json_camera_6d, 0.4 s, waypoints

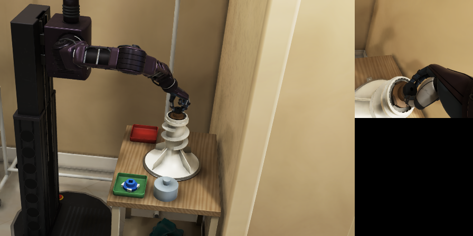R 2 -39 1936, -11 87 49, 92 -10 38, 26, tips 13 20 104, 20 59 105, 5 58 105, -8 35 48, -18 34 44. Base. Camera 1208, 10 -86 -50
{"arm": {"position": [0.002, -0.039, 1.936], "rotation": [-0.375, -0.490, 0.787, 0.921, -0.101, 0.376], "gripper": 0.026, "thumb": [0.013, 0.020, 0.104], "index": [0.020, 0.059, 0.105], "middle": [0.005, 0.058, 0.105], "ring": [-0.008, 0.035, 0.048], "little": [-0.018, 0.034, 0.044]}, "base": [0.000, 0.000, 0.000]}

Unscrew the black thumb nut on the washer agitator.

{"arm": {"position": [0.003, -0.039, 1.936], "rotation": [-0.312, -0.500, 0.808, 0.945, -0.074, 0.319], "gripper": 0.029, "thumb": [0.014, 0.017, 0.104], "index": [0.020, 0.061, 0.106], "middle": [0.005, 0.061, 0.105], "ring": [-0.008, 0.035, 0.048], "little": [-0.018, 0.035, 0.044]}, "base": [0.000, 0.000, 0.000]}
